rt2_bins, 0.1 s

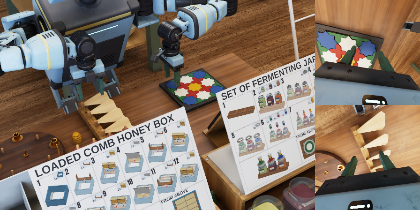R 354 -124 131, 0 -1 -100, 14 99 -1, 64. L 338 220 50, 0 0 -100, -100 2 0, 64. Base. Camera 1684 -549 1132, -70 36 -62, 50 86 -6

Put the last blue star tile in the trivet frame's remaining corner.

0 128 128 128 128 128 128 106 132 122 143 128 128 128 69 128 128 128
